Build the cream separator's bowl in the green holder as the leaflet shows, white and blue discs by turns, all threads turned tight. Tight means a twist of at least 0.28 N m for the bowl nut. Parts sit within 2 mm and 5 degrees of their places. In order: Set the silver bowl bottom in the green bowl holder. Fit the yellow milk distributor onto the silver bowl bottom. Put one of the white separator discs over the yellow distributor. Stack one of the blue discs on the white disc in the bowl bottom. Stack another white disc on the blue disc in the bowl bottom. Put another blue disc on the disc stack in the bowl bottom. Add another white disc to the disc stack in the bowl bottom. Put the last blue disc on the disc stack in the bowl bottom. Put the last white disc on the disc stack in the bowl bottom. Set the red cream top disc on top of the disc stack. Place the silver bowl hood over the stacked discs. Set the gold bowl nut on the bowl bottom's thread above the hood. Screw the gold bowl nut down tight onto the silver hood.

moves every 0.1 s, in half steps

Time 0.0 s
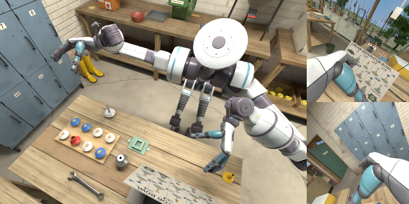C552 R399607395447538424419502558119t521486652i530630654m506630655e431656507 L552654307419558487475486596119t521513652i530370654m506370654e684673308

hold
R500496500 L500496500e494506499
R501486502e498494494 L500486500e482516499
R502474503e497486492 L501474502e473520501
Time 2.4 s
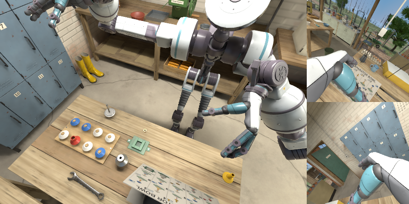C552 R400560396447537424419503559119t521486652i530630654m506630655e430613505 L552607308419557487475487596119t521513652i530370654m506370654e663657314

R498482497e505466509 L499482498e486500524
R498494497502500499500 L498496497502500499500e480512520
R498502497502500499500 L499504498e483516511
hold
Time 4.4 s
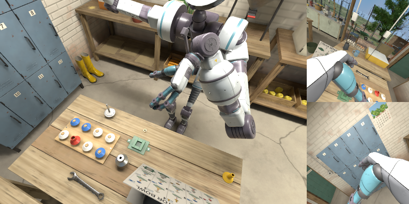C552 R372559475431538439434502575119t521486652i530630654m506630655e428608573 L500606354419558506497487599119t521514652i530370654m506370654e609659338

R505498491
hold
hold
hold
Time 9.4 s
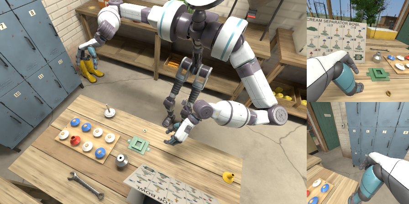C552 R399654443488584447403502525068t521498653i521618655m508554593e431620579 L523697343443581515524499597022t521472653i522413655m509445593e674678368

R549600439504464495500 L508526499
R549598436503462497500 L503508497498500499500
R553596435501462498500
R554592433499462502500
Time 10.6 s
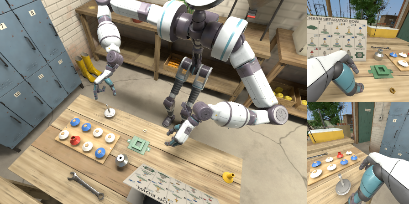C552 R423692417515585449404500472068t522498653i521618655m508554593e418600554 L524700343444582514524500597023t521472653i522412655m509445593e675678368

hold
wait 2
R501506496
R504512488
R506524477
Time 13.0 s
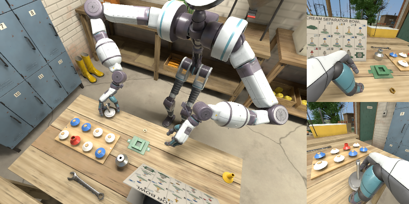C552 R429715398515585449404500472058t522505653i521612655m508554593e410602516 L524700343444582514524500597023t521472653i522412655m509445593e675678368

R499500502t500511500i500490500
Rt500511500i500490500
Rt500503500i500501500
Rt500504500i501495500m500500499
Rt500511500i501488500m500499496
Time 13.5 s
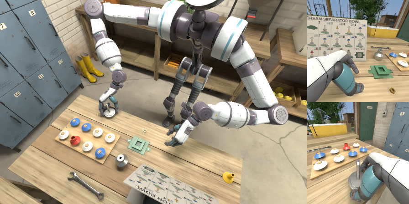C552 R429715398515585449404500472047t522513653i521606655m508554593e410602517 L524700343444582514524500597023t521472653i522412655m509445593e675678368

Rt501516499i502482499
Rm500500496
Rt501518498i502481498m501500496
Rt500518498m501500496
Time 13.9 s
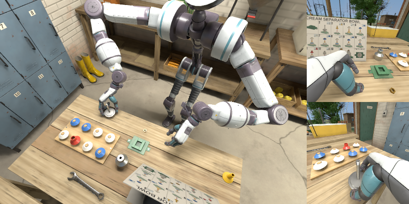C552 R428715398515585449404500472044t522514653i522604655m508554587e410602517 L524700343444582514524500597023t521472653i522412655m509445593e675678368

Rm500500496
Rm500500496
hold
Rt501518498m500500496
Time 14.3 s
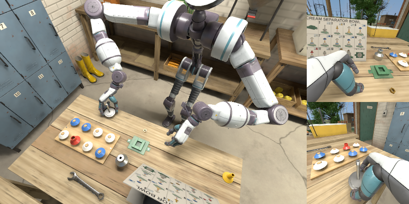C552 R428715398515585449404500472044t521514653i522604655m509554583e410602517 L524700343444582514524500597023t521472653i522412655m509445593e675678368

hold
hold
Rm500502498
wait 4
R500486500
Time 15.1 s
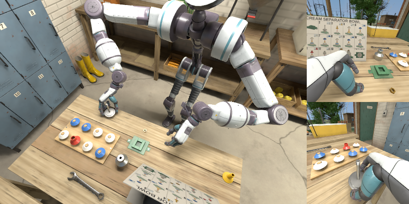C552 R428715398515585449404500472045t522514653i522604655m509556578e410602517 L524700343444582514524500597023t521472653i522412655m509445593e675678368

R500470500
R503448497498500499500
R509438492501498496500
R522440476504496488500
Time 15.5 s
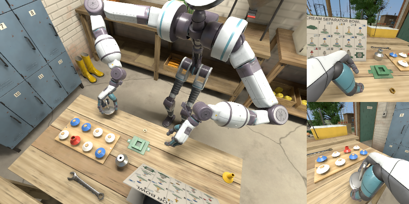C552 R429706398516584449404502472045t521514653i522603655m509556578e411598520 L524700343444582514524500597023t521472653i522412655m509445593e675678368

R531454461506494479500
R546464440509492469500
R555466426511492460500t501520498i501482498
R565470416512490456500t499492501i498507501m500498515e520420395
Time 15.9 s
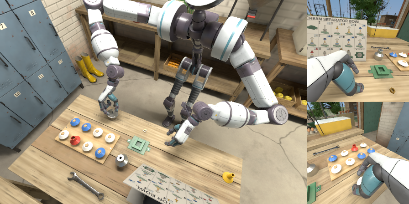C552 R439698387535582455408522468019t522532652i523585653m509556578e412587510 L524700343444582514524500597023t521472653i522412655m509445593e675678368

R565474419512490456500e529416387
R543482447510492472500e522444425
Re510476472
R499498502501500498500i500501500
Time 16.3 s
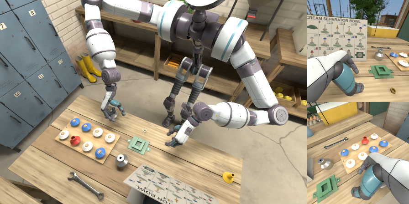C552 R449694376553576462416542466034t521521653i521595654m509554593e416576495 L524701342444582514524500597023t521472653i522412655m509445593e675678368

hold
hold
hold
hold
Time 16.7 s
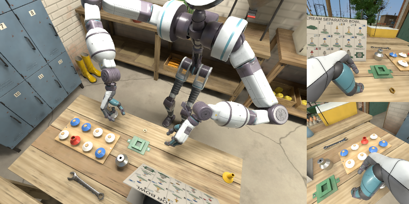C552 R448694377553575462416542466034t521520653i521595654m509554593e416575495 L524700343444582514524500597023t521472653i522412655m509445593e675678369

R500500500
Rt500499500i500502500
R497494507499500502500t500496500i500505500
R490486515498500506500t500492500i500508500
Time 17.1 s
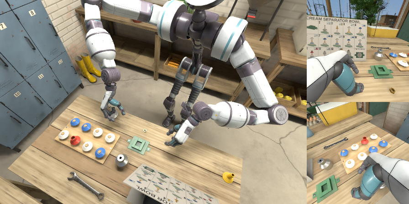C552 R448694377553576462416542466037t521519653i521597654m509554593e416575496 L524700343444582514524500597023t521472653i522412655m509445593e675678369

R481472533496502515500t500490500i500510500
R470462553494504523500t500489500i500511500
R462466570492504529500t500489500i500511500
R457478576489502532500t500488500i500511500
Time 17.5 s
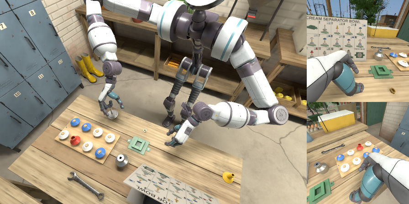C552 R442688386541581458410528466056t521506653i521611655m509554593e415576510 L524700342444582514524500597023t521472653i522412655m509445593e675678368

R458504571491502531500
R463526562491504527500
R471548551492502522500
R476560542493502518500
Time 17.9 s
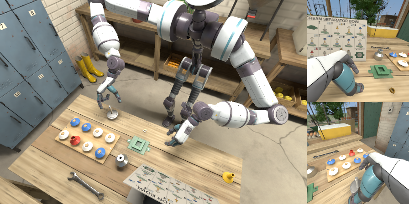C552 R434691399524584452406508466068t521498653i521618655m509554593e413587527 L524700343444582514524500597023t521472653i522412655m509445593e675678369

R483554530496502515500
R488538521497502510500
R495520509
hold
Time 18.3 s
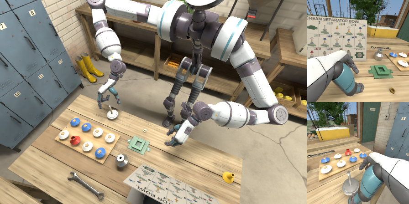C552 R431700403517585450405500467068t521497653i521618655m509554593e412594530 L524700343444582514524500597023t521472653i522412655m509445593e675678368

hold
hold
hold
R503508497
R505518491
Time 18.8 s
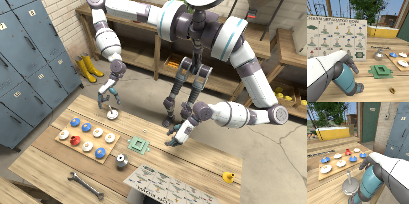C552 R431700403517585450405500467068t521497653i521618655m509554593e412595529 L524700343444582514524500597023t521472653i522412655m509445593e675678368

R507536482
R507550472
R509556469
R511550470
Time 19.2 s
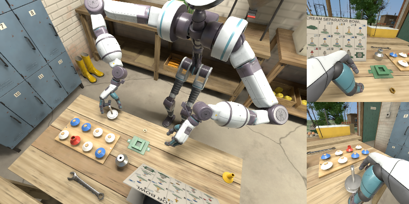C552 R432709399517585450406500467068t521497653i521618655m509554593e410598519 L524700343444582514524500597023t521472653i522412655m509445593e675678369

R509538479
R506524487
R503512493
hold
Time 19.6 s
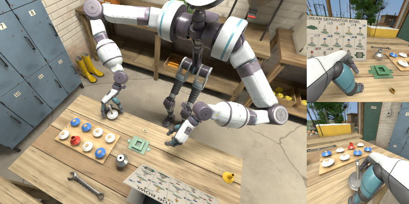C552 R434715395517585450405500467068t521497653i521618655m509554593e410601512 L524700343444582514524500597023t521472653i522412655m509445593e675678368

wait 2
Rt500505500i500496500
Rt500508500i500493500
R499500502t500511500i500490500
Rt500511500i500489500
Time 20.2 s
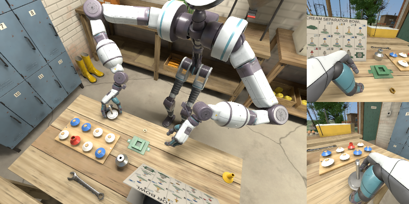C552 R434715395517585450405500467054t521507653i521609655m509554593e410601512 L524700343444582514524500597023t521472653i522412655m509445593e675678369

Rt500511500i500489500
Rt500511500i500489500
Rt500502500i500496500m500500499
Rt501510500i501489500m500500497
Rt501518499i502481499m500499496
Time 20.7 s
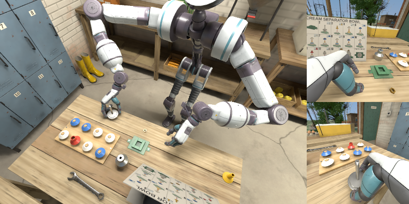C552 R434715395517585450405500467046t521512653i521603655m509554591e410601512 L524700343444582514524500597023t521472653i522412655m509445593e675678369

Rt501520498i502480498m500500496
Rt501523498i503478498m500500496
Ri503478498m500500496
Rm500500496
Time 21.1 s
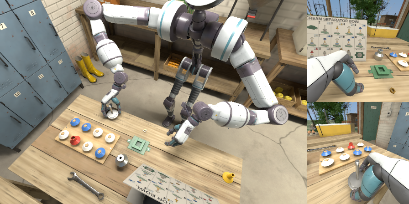C552 R434715395517585450405500467045t521513653i522603655m509554586e410601512 L524700343444582514524500597023t521472653i522412655m509445593e675678369

Rm500500496
hold
Rm500500496
hold
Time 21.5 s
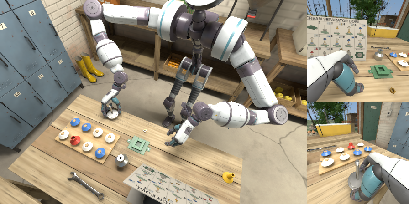C552 R434715395517585450405500467045t521513653i522603655m509554581e410601512 L524700343444582514524500597023t521472653i522412655m509445593e675678369

hold
Rm500501498
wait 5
R500488500
R500472500
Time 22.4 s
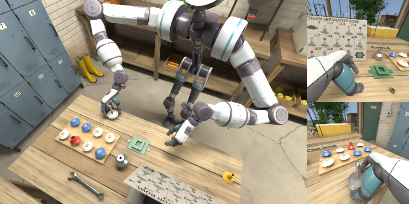C552 R434714395517585450405500467046t521513653i522603655m509555579e410601513 L524701343444582514524500597023t521472653i522412655m509445593e675678369

R503452497e503466513
R505440494501498496500
R516442480504496488500
R525452466506496479500
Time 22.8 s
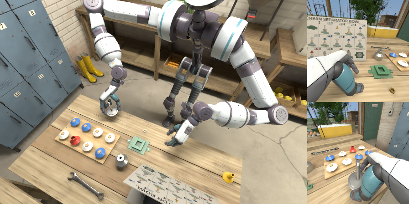C552 R436703393523584451406506466046t521513653i522603655m509555579e411594515 L524700343444582514524500597023t521472653i522412655m509445593e675678368

R540462447510494472500
R547466432512494463500
R554468423514492457500t503523498m500501500e524418406
R557470423514492457500e536410388
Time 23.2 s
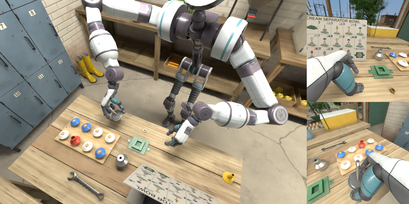C552 R447697380547579460413533463046t521513653i522603655m509555579e414581501 L524701343444582514524500597023t521472653i522412655m509445593e675678368

R552474432512492463500
R542478444509494469500
R535486454510494472500e531458430
R535486454509494473500e508506458
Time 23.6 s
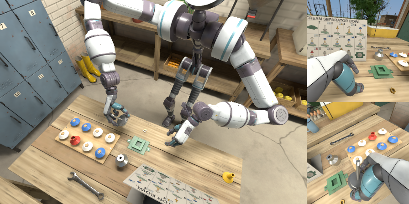C552 R456693369564569467424553462046t521513653i522603655m509556579e421568482 L524700342444582514524500597023t521472653i522412655m509445593e675678369

R541490449508494471500e481562485
R545490444509494466500e470592496
R549490439512494463500e474602481
R558488428514492457500
